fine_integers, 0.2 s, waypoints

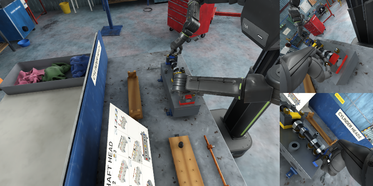R 445 -178 179, -1 -1 -100, 98 19 -1, 3, tips 14 28 89, 15 50 92, 6 37 53, -8 35 48, -18 34 44. L 501 178 181, 0 0 -100, 37 93 0, 3, tips 15 -28 90, 15 -50 91, 6 -37 54, -8 -34 48, -18 -34 44. Base. Camera 710 674 773, 0 -68 -73, -99 9 -9
44483,-17778,17912,-19975,-24155,196,304,1448,2796,8941,1493,5048,9221,575,3672,5349,-810,3477,4790,-1825,3398,4356,50056,17829,18057,5848,30858,41,345,1536,-2764,9010,1550,-5001,9127,560,-3738,5365,-796,-3395,4834,-1806,-3449,4373,0,0,0

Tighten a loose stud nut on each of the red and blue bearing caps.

44682,-17797,18112,-17125,-26331,-33,530,1437,2592,8943,1500,5182,9190,573,3623,5407,-823,3375,4895,-1816,3354,4414,50056,17829,18057,2362,31331,50,532,1538,-2605,9009,1549,-5199,9122,561,-3787,5274,-808,-3420,4833,-1762,-3348,4512,-36,-42,-7
